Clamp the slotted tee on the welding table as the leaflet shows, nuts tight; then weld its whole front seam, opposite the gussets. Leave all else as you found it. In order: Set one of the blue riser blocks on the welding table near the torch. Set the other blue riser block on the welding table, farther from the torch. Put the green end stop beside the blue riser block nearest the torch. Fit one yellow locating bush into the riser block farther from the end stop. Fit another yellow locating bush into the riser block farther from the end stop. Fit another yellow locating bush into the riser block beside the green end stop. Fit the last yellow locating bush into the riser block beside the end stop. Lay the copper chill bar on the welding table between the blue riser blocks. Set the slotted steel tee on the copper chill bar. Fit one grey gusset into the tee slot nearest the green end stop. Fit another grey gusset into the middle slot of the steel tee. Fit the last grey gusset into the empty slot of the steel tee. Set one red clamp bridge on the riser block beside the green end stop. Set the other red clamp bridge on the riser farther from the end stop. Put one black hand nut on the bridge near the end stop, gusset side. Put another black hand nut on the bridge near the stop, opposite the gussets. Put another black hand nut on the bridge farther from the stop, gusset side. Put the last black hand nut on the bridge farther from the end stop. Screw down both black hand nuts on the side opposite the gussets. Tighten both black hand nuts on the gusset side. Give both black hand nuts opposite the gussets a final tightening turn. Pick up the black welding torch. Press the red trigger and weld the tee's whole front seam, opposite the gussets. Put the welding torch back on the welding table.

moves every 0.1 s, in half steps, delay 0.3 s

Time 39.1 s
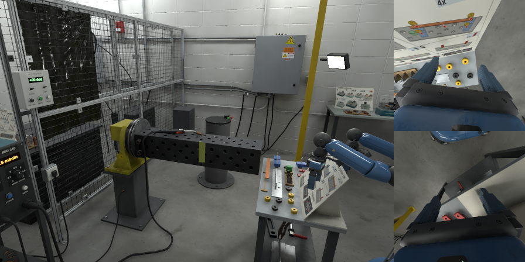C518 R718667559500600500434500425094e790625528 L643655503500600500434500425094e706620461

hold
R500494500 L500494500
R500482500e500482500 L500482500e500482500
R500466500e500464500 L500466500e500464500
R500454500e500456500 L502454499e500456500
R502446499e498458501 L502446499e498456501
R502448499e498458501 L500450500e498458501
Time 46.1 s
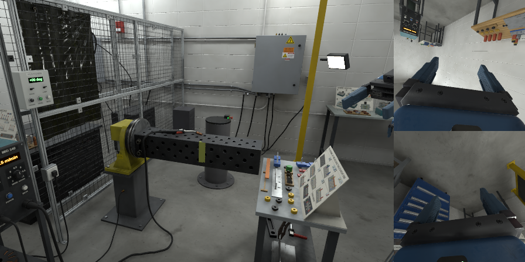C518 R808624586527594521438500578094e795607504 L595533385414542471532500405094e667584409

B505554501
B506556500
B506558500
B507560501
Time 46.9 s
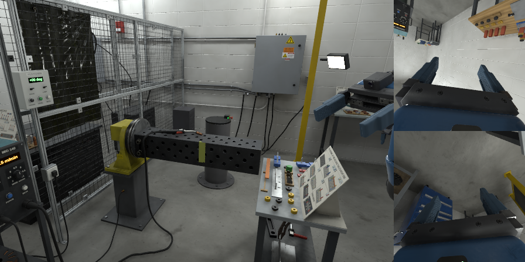C518 R773624555527594521437500578094e761607472 L561532353414542471532500405094e633584377

B506558501
B506556500
B506554500
B506551501
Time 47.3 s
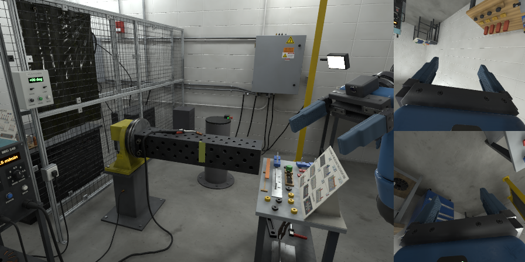C518 R756623539527594521437500578094e741607454 L544533336414542471532500405094e614584359

B505548501
B505545500
B504541500
B504536500
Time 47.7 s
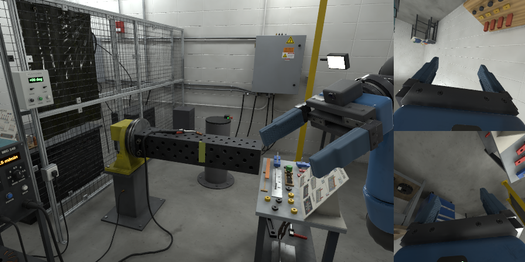C518 R735623520527594521437500578094e723607438 L524533317414542471532500405094e596584342

B503531500
B503526500
B502521501
B502515501
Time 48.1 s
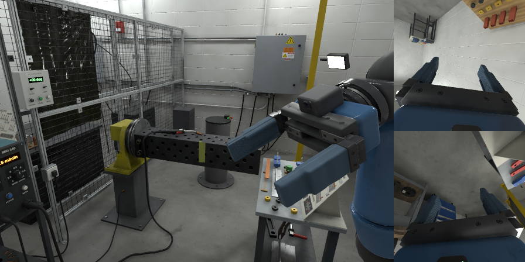C518 R723623509527594522437500578094e710607425 L512533306414542471532500405094e583584330

B501510500
hold
B502503500
B506505499
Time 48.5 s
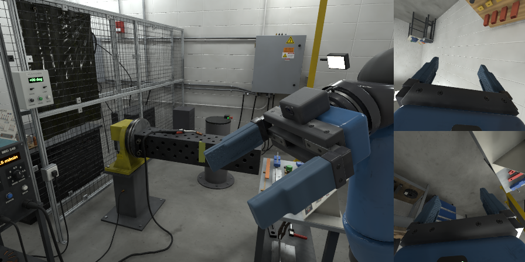C518 R715623502527594522437500578094e703607419 L504533298414542471532500405094e576584323

B512510498
B517515498
B522520498
B526524497
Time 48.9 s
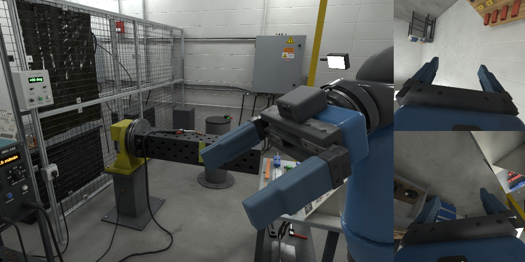C518 R714623500526594521437500578094e701607418 L503532297414542471532500405094e573584322

B530527497
B533530497
R502500501 B536532496
B538534495
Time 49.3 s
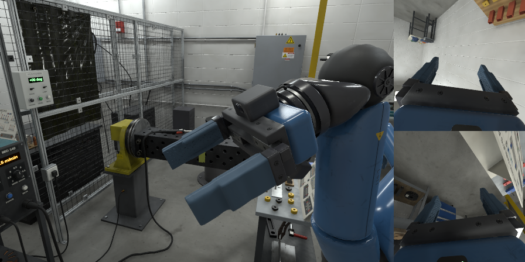C518 R701623500527594521438500578094e689607418 L489533299414542472531500405094e561584323

B540535496
B540535496
B540536496
B539536496
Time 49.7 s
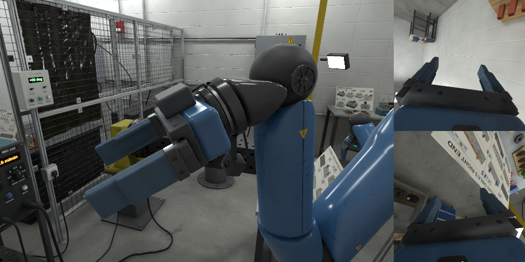C518 R682623500527594521439500579094e668607417 L467532301414542473530500405094e539584324

B538534496
B535531496
B533529496
B529526496
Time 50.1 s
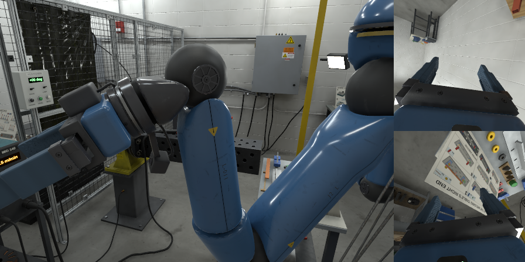C518 R660623499527594521440500580094e645607417 L442533303413542474529500404094e515584325

B525523497
B521519498
B517515498
B511510499
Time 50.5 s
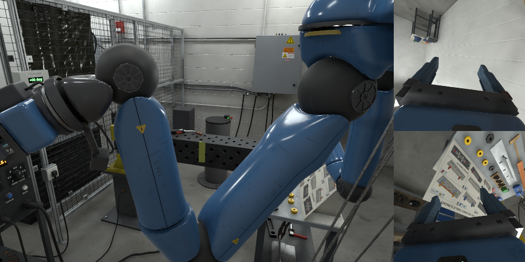C518 R642623499528594520441500580094e626607417 L421533306413542475528500404094e495584327

B505505500
B503501500
B504500500
B507501500
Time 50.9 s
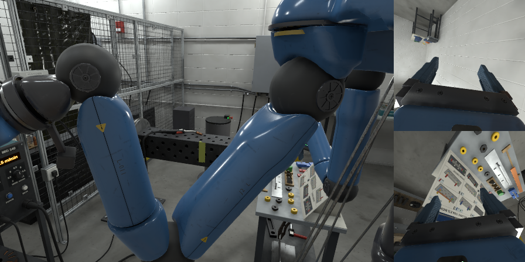C518 R632623499528594520441500581094e616607417 L410533307413543475527500404094e484584328

B512502500
B516503500
B520504500
B524504500
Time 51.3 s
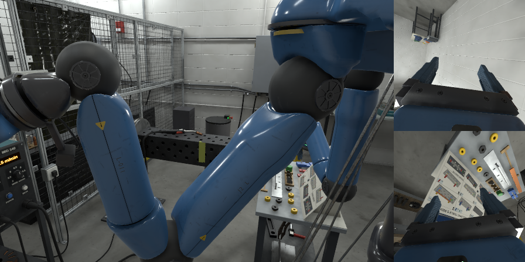C518 R632623500527594520441500581094e615607418 L411532308413542475527500404094e483584329

B527504501
B529505501
B532506501
B535506500
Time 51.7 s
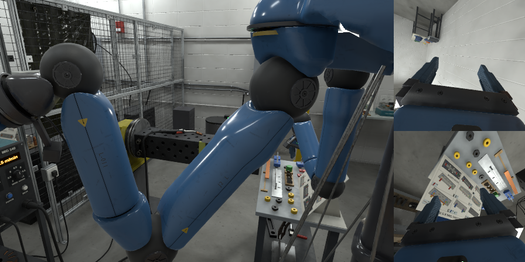C518 R625623504528594520441500581094e607607423 L403533312413542475527500404094e475584334

B537506500
B539506501
B540507501
B541507501
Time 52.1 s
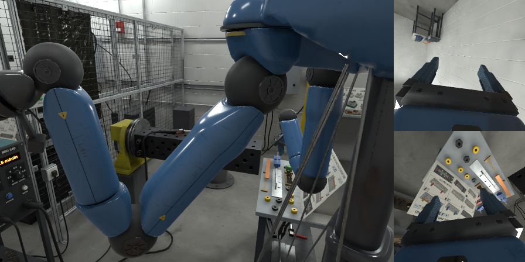C518 R612623513527594520441500581094e595607431 L391532320413542475528500404094e464584342

B541507501
B541507501
B541507500
B540506500
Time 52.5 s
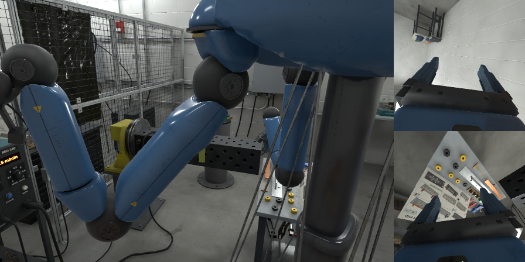C518 R598623522528594520441500581094e580607441 L378533329413542475528500404094e449584351

B539506501
B538507501
L503498499 B536506501
B533505500
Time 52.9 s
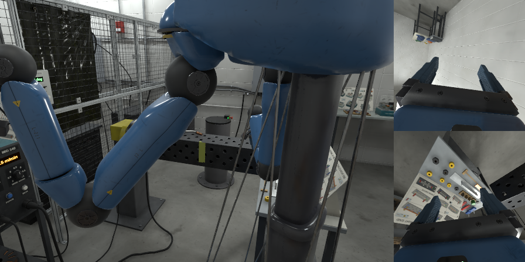C518 R581623534528594520441500580094e565607452 L361533340413542475528500404094e434584361

B531505500
B528505501
B524504501
B521503500
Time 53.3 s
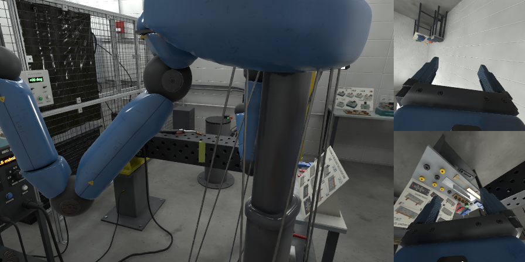C518 R567623543528594520440500580094e552607461 L348533349413542474528500404094e421584370

B518503500
B513503500
B509502500
B505501500
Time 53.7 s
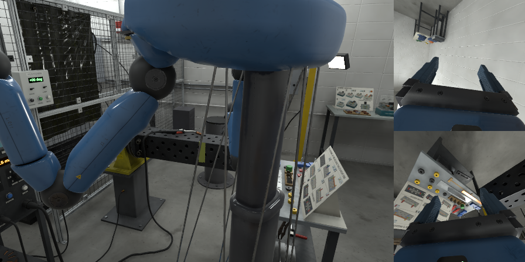C518 R558623549528594520440500580094e542607467 L338533355413542474528500404094e411584376

B502500500
B502499499
B505498496
B508497494
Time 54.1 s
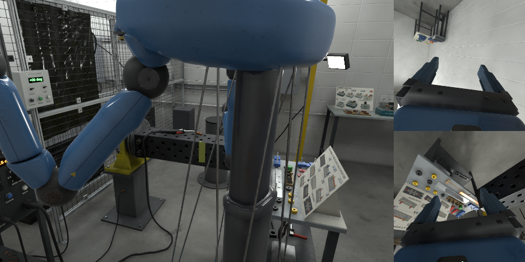C518 R554623552528594520440500580094e539607469 L334533357413542474528500404094e408584379

B510496492
B513495489
B516494487
B518493485
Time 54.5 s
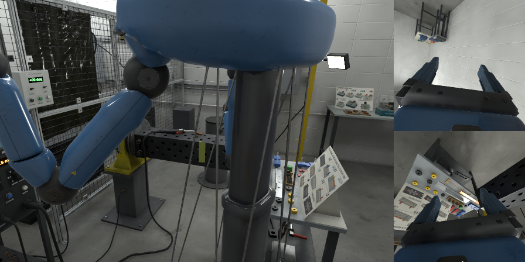C518 R555623552527594520441500581094e538607471 L334532359413542475528501404094e406584382

B520492483
B522490481
B525489479
B527489477
